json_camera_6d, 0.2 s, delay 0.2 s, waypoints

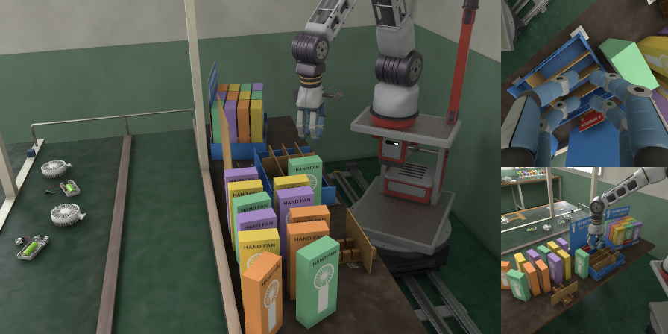R 177 -96 1427, 7 87 48, -41 47 -78, 12, tips 18 -14 147, 18 14 147, -18 13 146, -18 -14 146. Base. Camera 834, -4 -88 -47
{"arm": {"position": [0.177, -0.096, 1.427], "rotation": [0.907, 0.143, -0.396, -0.415, 0.468, -0.780], "gripper": 0.012, "thumb": [0.018, -0.014, 0.147], "index": [0.018, 0.014, 0.147], "middle": [-0.018, 0.013, 0.146], "ring": [-0.018, -0.014, 0.146]}, "base": [0.000, 0.000, 0.000]}

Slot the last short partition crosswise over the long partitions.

{"arm": {"position": [0.192, -0.082, 1.385], "rotation": [0.828, 0.204, -0.523, -0.553, 0.447, -0.703], "gripper": 0.011, "thumb": [0.018, -0.014, 0.147], "index": [0.018, 0.014, 0.146], "middle": [-0.018, 0.014, 0.146], "ring": [-0.018, -0.014, 0.146]}, "base": [0.000, 0.000, 0.000]}
